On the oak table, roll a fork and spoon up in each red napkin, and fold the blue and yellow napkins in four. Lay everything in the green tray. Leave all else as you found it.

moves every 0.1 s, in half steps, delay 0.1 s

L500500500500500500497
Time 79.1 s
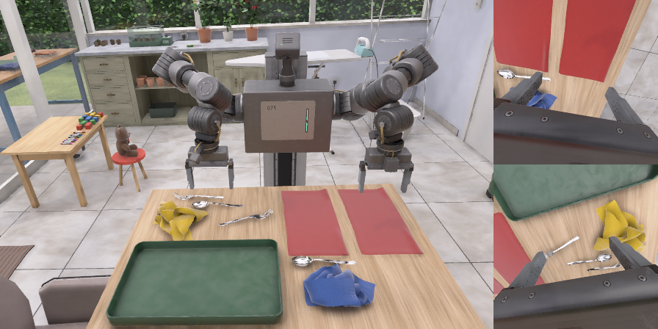C528 R464641479500600500400500505110e435562535 L590641468500600500600500495110e621565522

L499500498500504500500
L495500497500510500492
L489500493500516500500
L484500490500522500495
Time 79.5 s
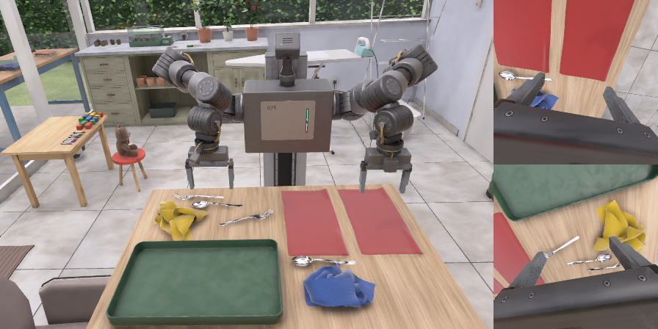C528 R464641479500600500400500505110e435562535 L589641467500600500600500491102e621565522

L480502488500528500500
L477504488500530500494
L477506488500532500500
L476506486500532500494
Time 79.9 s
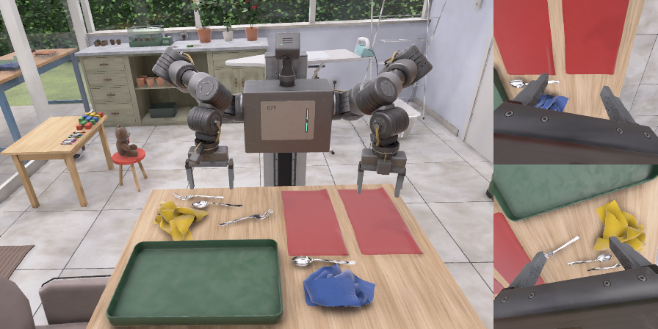C528 R464641479500600500400500505110e435562535 L585642465500600500596500472091e616565521

L476508486500532500500
L473508486500532500495
L473510486500532500500
L472510485500532500494
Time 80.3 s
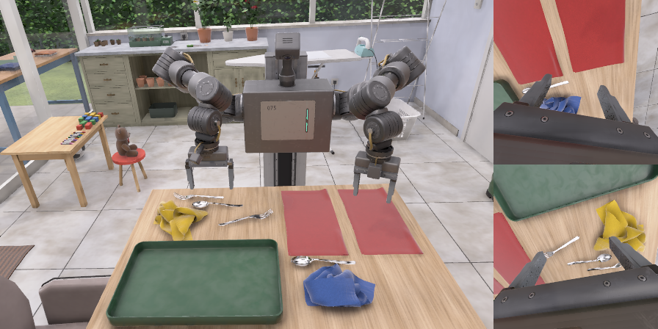C528 R464641479500600500400500505110e435562535 L580643462500600501588500452080e611565519

L470512486498532501500
L470514486498532501495
L470516483500532500500
L470516483499530498494
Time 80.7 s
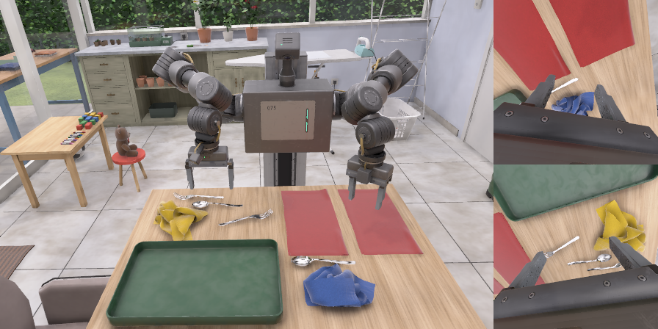C528 R464641479500600500400500505110e435562535 L575646459500600500575500434069e605567517

L466516484499532498500e466520487
L467518486500532500494e469526484
L469520484500532500500e467528486
L468520483500530500495
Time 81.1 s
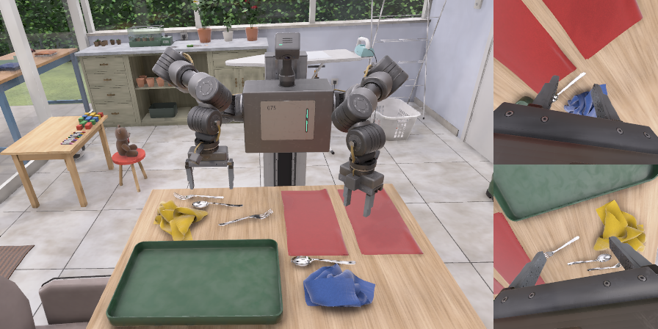C528 R464641479500600500400500505110e435562535 L568649456500600500559500419057e597571514

L466522484500532500500
L465522482500532500494
L465524482498532501500e466530487
L465524482498530501494e463534487
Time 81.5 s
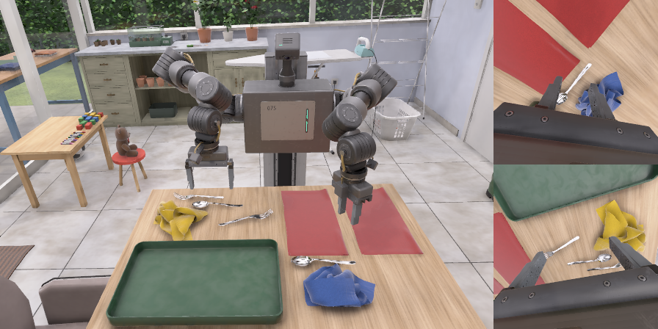C528 R464641479500600500400500505110e435562535 L562654453500600500539500408046e589575512

L465528482500532500500
L465528482500532500496
L462534482500530500500
L462544482498528501497
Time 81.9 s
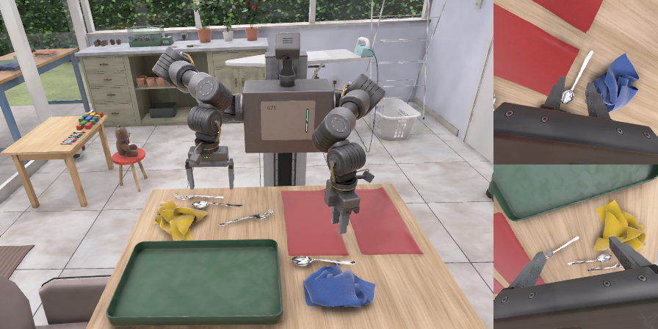C528 R464641479500600500400500505110e435562535 L555659449500600500519500402036e581582510

L463554484500524500500
L466556484500520500500
L473550486499516498500
L478540489498512501500
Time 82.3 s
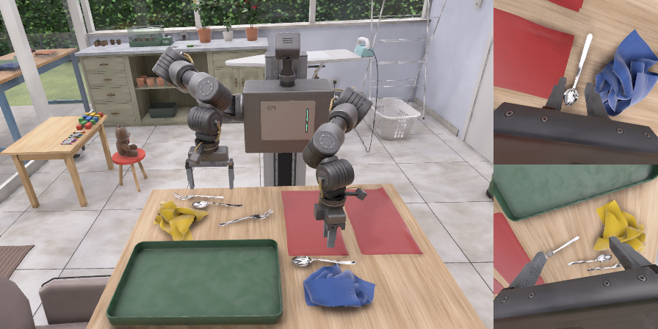C528 R464641479500600500400500505110e435562535 L547671445500600501502501400033e571594508

L486524493498508501500
hold
hold
hold
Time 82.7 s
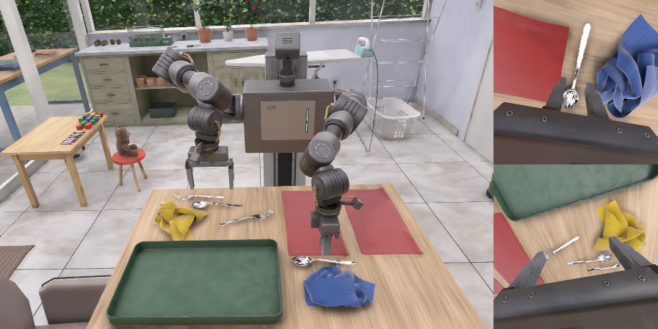C528 R464641479500600500400500505110e435562535 L546674444500600500498500400033e569596508

L498506501
L500514500500500500497
L497524500
L497528497
L496536498
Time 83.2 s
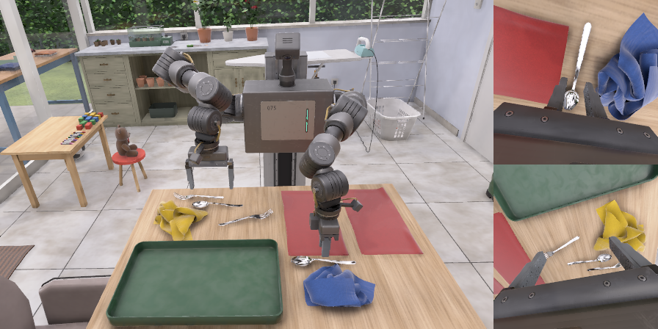C528 R464641479500600500400500505110e435562535 L545676444500600500498500400030e569598507

L497536500500498500500
L496534501
L497528500
L499520498
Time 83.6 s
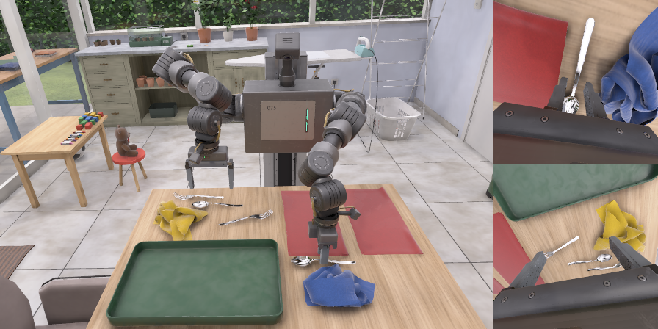C528 R464641479500600500400500505110e435562535 L545683444500600500499500400030e569603506

L499516498
hold
hold
hold
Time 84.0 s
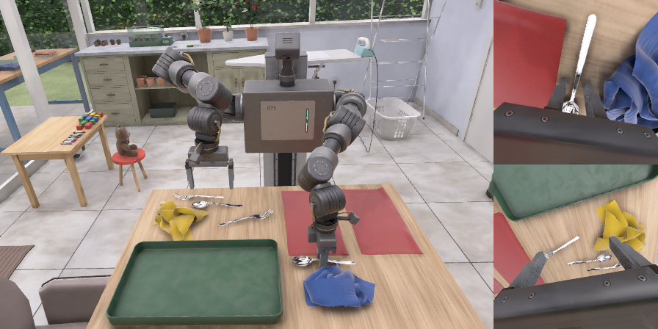C528 R464641479500600500400500505110e435562535 L544686444500600500499500400030e568605506

L500500500500500500495
L500500500
hold
L500500500500500500495
hold
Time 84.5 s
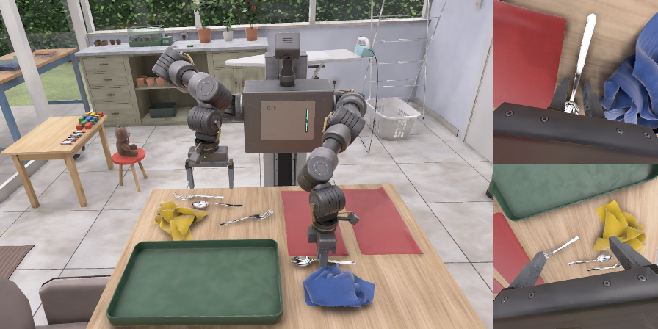C528 R464641479500600500400500505110e435562535 L544686444500600500499500400025e568605506

L500500500500500500495
hold
L498498501500500500495
hold
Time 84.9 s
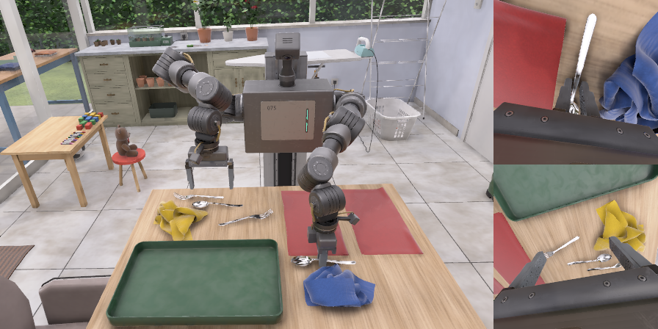C528 R464641479500600500400500505110e435562535 L544686444500600500499500400015e568605506

L500500500500500500497
hold
L500500500500500500497
hold
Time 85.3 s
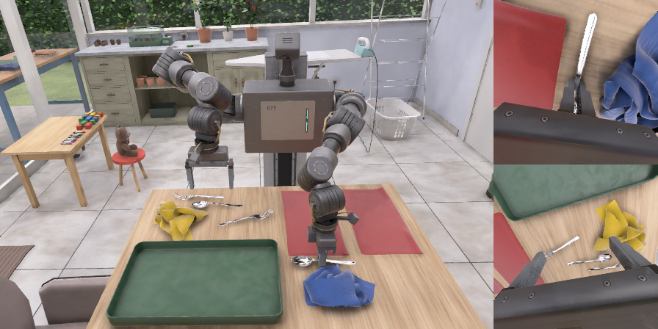C528 R464641479500600500400500505110e435562535 L544686444500600500499500400006e568605506

hold
L500500500500500500505
hold
hold
hold
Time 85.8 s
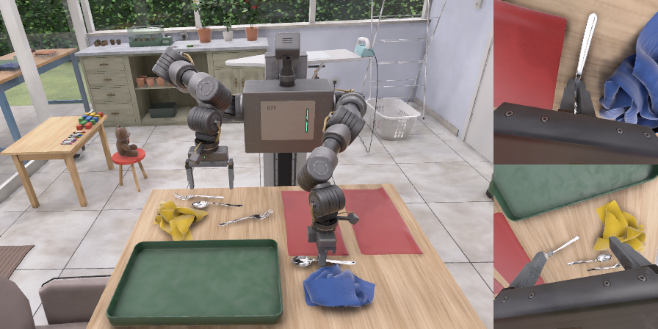C528 R464641479500600500400500505110e435562535 L544686444500600500499500400006e568605506

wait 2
L503482503
L505462506
L510444512
L517446520
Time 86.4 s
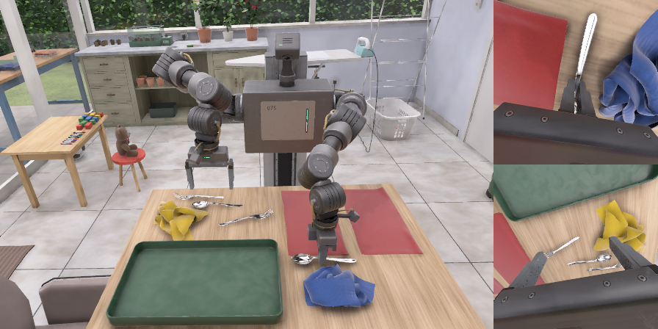C528 R464641479500600500400500505110e435562535 L545683444500600500499500400006e569602506

L529456528e551456496
L541468537e576464492
L557476547
L567478553
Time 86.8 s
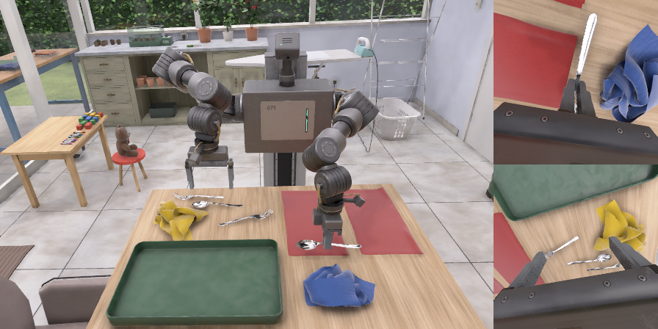C528 R464641479500600500400500505110e435562535 L549674450500600500499500400006e579593506

L574480561
L574484564
L572490565e606468519
L568496566e596472522
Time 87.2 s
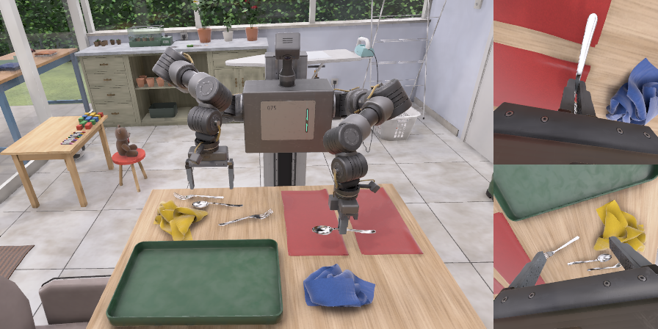C528 R464641479500600500400500505110e435562535 L563670461500600499499499400006e603585507

L562498566e587478524
L558500567
L555502566
L552502569
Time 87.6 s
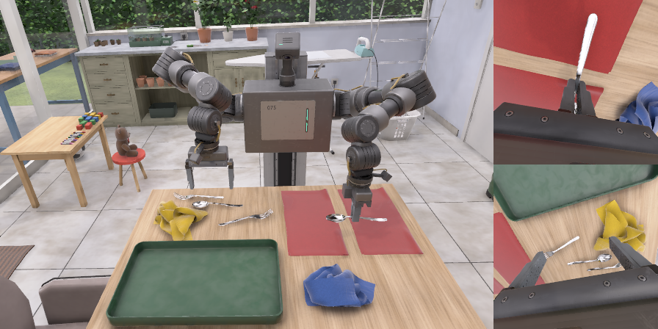C528 R464641479500600500400500505110e435562535 L575670474500600500499500400006e621581512

L550504570
L547506570500502500500
L542508564
L536508556e543498524
